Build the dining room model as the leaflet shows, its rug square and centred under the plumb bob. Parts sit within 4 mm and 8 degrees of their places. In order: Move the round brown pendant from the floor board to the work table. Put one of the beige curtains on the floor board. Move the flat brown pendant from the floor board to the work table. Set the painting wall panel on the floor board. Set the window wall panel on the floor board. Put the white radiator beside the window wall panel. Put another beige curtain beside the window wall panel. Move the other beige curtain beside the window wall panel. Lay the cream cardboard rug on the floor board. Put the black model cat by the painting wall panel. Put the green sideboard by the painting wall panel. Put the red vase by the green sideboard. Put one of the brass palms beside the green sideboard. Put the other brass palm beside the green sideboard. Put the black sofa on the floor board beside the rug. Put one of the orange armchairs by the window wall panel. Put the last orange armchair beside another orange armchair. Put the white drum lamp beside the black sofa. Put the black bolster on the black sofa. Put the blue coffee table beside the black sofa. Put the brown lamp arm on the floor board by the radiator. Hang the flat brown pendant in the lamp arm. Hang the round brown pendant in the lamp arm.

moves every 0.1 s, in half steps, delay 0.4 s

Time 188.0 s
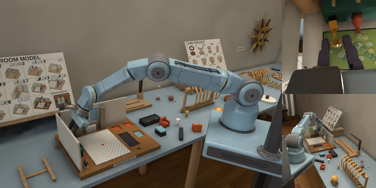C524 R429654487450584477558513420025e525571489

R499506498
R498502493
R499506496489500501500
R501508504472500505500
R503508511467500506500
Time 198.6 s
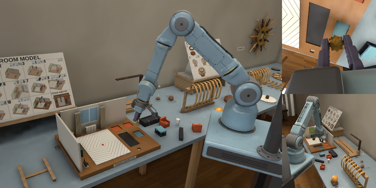C524 R500652513472596500532510594026e547529510

R399496416494446523500
R400496419494452523500
R400496419496458524500
R402496419496462522500
R409498425497470520500
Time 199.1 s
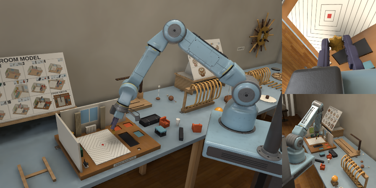C524 R473652489464590475475516595026e540542519

R421500439498480516500
R448510461498488508500
R474520482
R488516497
R496506499499502502500
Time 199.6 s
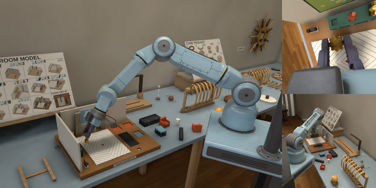C524 R448651469459582460443511582026e530562516

hold
hold
R499504502496498505500
R499508502493496511500
R499510502
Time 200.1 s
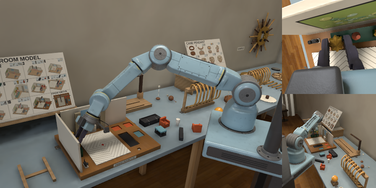C524 R444654466459581459442511581026e528568514

R500508500
R501506502
R502504507502500501500
R502508501519500497500
R498510491533500494500
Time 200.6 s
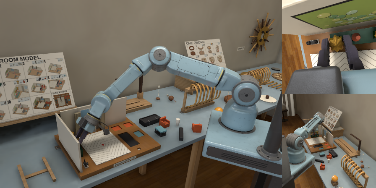C524 R444656466456578456440511579026e528571517

R496508491526502495500
R499510496
R500506500502500501500
hold
hold
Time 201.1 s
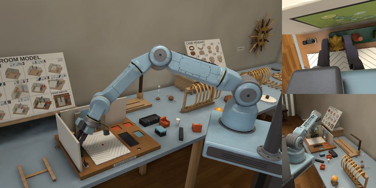C524 R444658466458585470441499581026e527566505

R500504500500500500510
R500504500500500500509
hold
hold
hold
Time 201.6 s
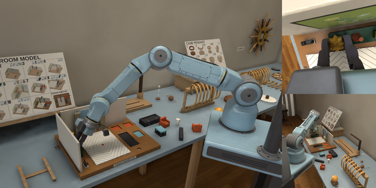C524 R444658466457585470441499581033e527566504

hold
hold
R504494499
R509488498
R512478503
R516474511
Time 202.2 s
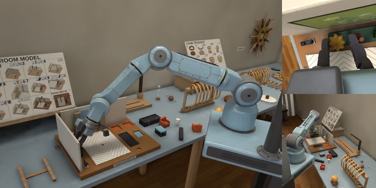C524 R444659466457585470441499581035e527566504

R522478517
R531488523501500498530
R543498539501500496500
R557504557504500495500
R569508573506500493500
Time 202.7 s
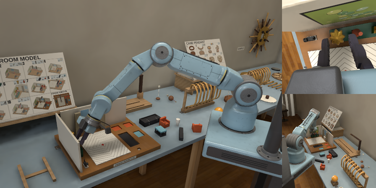C524 R448653467457585470441499581035e529559506

R579512582507498489500
R586514588510498486500
R587514590510500486500
R586512588511500484500
R587514590513500483500
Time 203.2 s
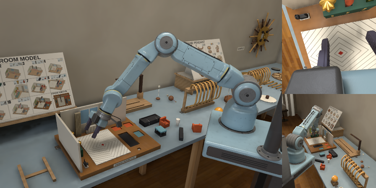C524 R462654481461588473441499581065e536550518

R587512590513498483500
R588512588513498483500
R585512590513500483500
R586512588511500482500
R586512588511500484500
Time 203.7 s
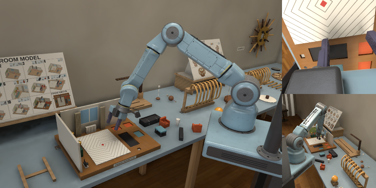C524 R486658505474595482440499580065e544541528

R585514590512500485500
R586512588512500485500
R584510587510498486500
R581510584507498489500
R571512573505500491500
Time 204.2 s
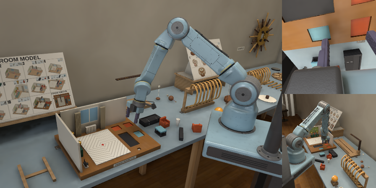C524 R512661532490599494440499580065e552537536

R548522551504500495500
R528530528
R511522511
hold
hold
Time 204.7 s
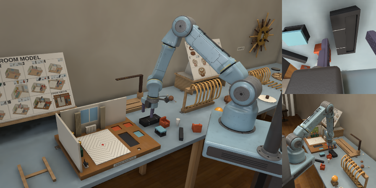C524 R532665552499600500440500580065e558537546

hold
hold
R498520499
R498542499
R498544499
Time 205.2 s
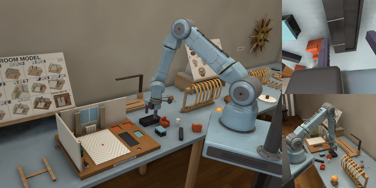C524 R533668554499600500439499580065e557539547

R500530500
R499514502
R497504503
R497500503
hold
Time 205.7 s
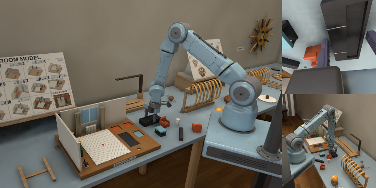C524 R533675554499600500439500580065e553546547

hold
R500498500500500500460
R500498500501500498460
R500500500500500500460
R500500500500500500460
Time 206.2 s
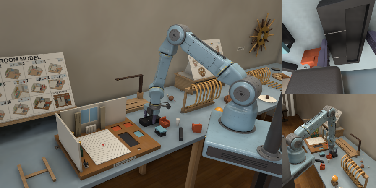C524 R533676554499600500439499580065e553546548

R500500500500500500490
R500500500500500500490
R500500500500500500490
hold
hold
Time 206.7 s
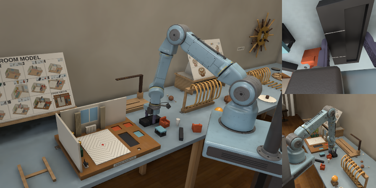C524 R533676554500600500439500580055e553546548

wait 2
R500474500
R499446498
R492420490
R483412479500502500500
R471424463500510500500
R459448445500520500500
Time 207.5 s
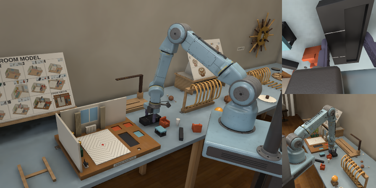C524 R533670554500600500439500580055e556541547

R444474431499538502500
R437490420499556502500
R436498416498572501500
R435500418499580504500
R437500419499584504500
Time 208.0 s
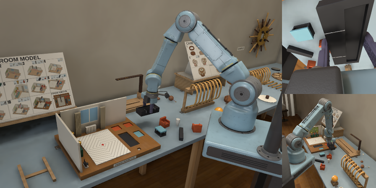C524 R522654540499600500459499591055e558529536

R437498419497582503500
R437500420495582503500
R439502421497578503500
R447504429497566503500
R457510445497552503500
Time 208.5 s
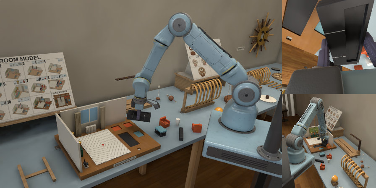C524 R506654520496600500525501597055e546531513

R472528465498540501500
R483546479498532501500
R492556492498524501500
R498556499498516501500
R500536500
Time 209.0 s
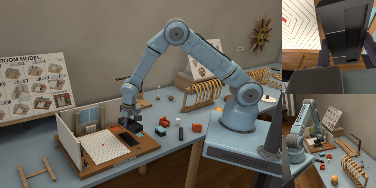C524 R493658503493600500575505566055e539537495

R502512501
hold
hold
R500502500
R500506500
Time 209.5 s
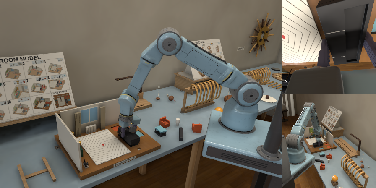C524 R492668502492600499581507558055e534545495

R499508502
R501508502
R504506499
R507504498501500498500
R504506499502500492500
R502510501504500486500
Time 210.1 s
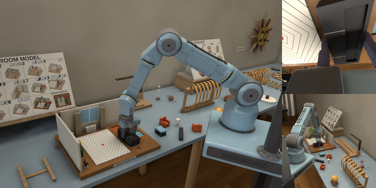C524 R492669503492600499581507558055e534546495

R500512500503500488500
R500510500
hold
hold
hold
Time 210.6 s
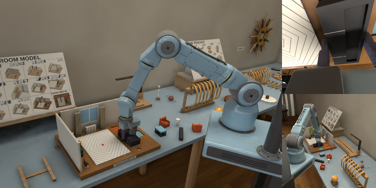C524 R492671502498600501581501558055e532549492

R500500500500500500510
hold
hold
hold
hold
hold
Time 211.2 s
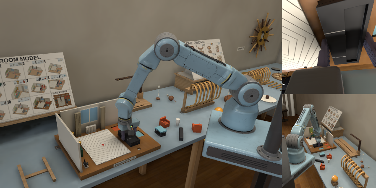C524 R492672502499600501582500558066e532550492

R499484498
R499468498500500500489
R505460504
R519464515
R540478534503498503500
R563492550505498504500
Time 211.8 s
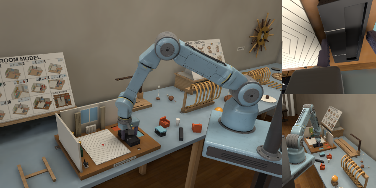C524 R492668502499600501581500558065e533547491

R584498564509496506500
R595498576510496509500
R601498579512496509500
R598500581514494510500
R600500581514494510500
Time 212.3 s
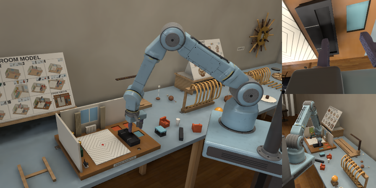C524 R505664513496600505580500559054e538538498

R597498578514496508500
R595500576512498508500e520496562
R583502566509498506500
R559514551505498504500
R530524533
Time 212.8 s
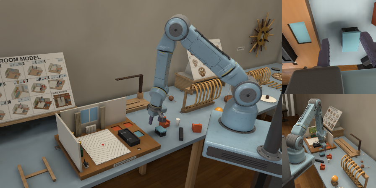C524 R533663534487598516578500563054e545533516

R510520515
R503506505
hold
hold
R495524505
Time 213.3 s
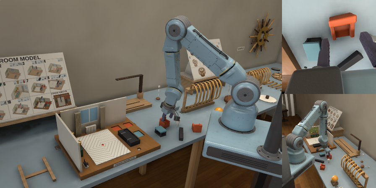C524 R546667546483597520577500564055e548536528

R491546510500498500500
R491546510
R496532507
R498516506
R503506505
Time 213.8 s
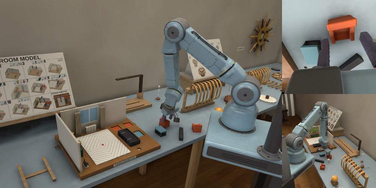C524 R545672547483597520576500565055e545541530

hold
R502498501
R500498500500500500460
R500500500500500500460
R500500500500500500460
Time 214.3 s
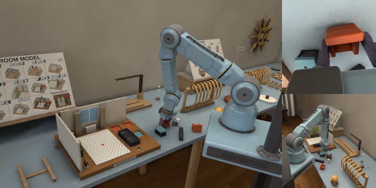C524 R545676548483597520576500565055e543546533

R500500500500500500460
R500500500500500500490
R500500500500500500490
R500500500500500500490
hold
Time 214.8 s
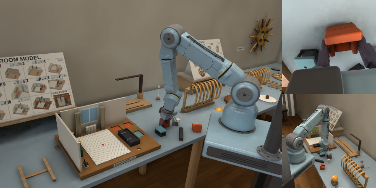C524 R545676548483596520576500565045e543546532

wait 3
R500476500
R498452499
R488440497
R473444493501502502500
R448464484
R424484475501502502500
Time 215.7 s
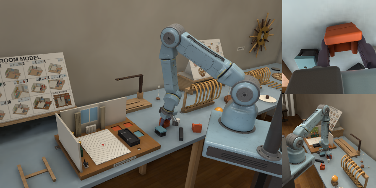C524 R545671548483596520576500565045e546541531

R401496469501504504500
R387498465500504506500
R387500465500504506500
R385500464500504506500
R383500464500504506500
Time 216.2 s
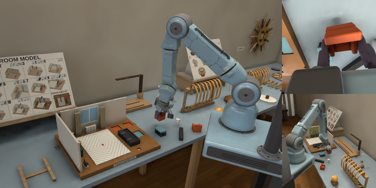C524 R528662543481596522578501563045e546533518

R385500464500504506500
R387500465501504504500
R393500467501504504500
R410500471501504504500
R437504481
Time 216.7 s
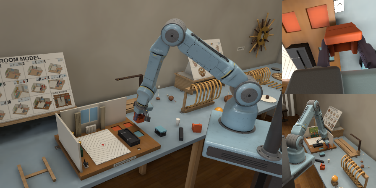C524 R500662535477595522580505560045e537540502

R465518490
R488532497
R498526499
hold
hold
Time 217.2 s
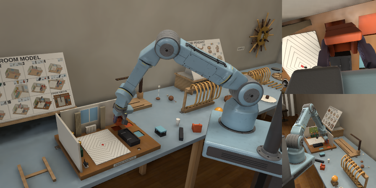C524 R476664527475594524581507558045e532551492

hold
R502504501502500501500
R502510501
R500512500502500501500
R500508500
R504504499
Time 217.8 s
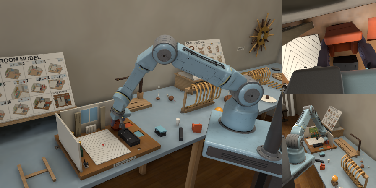C524 R476667527475594524581507558045e530553491

R507504498501500498500
R502508499497500489500
R500512500496500478500
R499512502
R499508502500502494500
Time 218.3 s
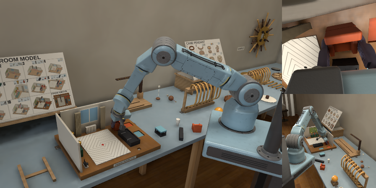C524 R477670527475594525581507558045e530555491

hold
R500502500
hold
R500502500500500500500
R500502500500500500510
